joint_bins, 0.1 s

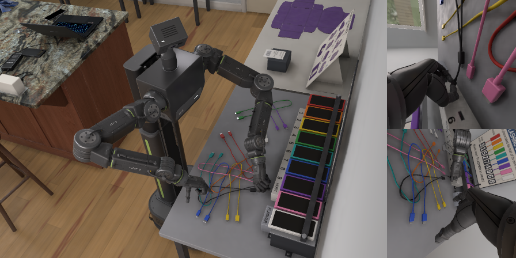R joints 24 107 -41 131 90 -27 -28, 405 -342 138, 28 -19 -94, 58 82 0, 61, tips 13 -11 103, 13 89 104, 5 37 62, -9 34 56, -18 33 50. L joints 72 13 -99 83 30 -33 -1, 580 -104 21, 67 3 -74, -5 100 0, 3, tips 14 -27 90, 15 -48 92, 5 -38 52, -9 -36 47, -19 -36 42. Torso joints 742. Base. Camera 984 -962 1370, -47 52 -71, 81 57 -11

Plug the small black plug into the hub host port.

128 128 128 128 128 128 128 193 128 128 128 128 128 128 128 128 128 128 128 128 128 128 128 129 127 127 126 129 127 127 0 128 128 128 128 128 128 128 128 128 128 128 128 128 128 128 128 128 128 128
